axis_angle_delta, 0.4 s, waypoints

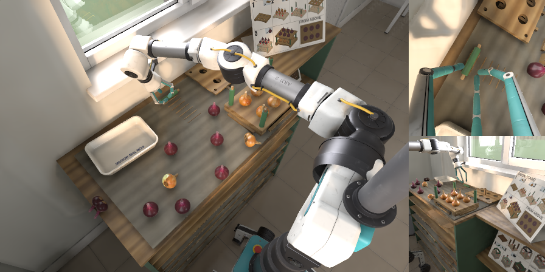R 738 -272 67, -2 -40 -91, -98 19 -6, 27, tips 0 -43 200, 8 4 200, -8 4 200. Base. Camera 136 308 969, 32 -46 -83, -83 -56 -1

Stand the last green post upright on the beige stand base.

position: 0.7 -0.2 -0.1; rotation: -0.64 -0.75 0.16 0.5; gripper: 2.8; thumb: 0.0 -0.1 0.0; index: 0.1 0.1 0.0; middle: 0.1 0.0 0.0
base: 0.0 0.0 0.0
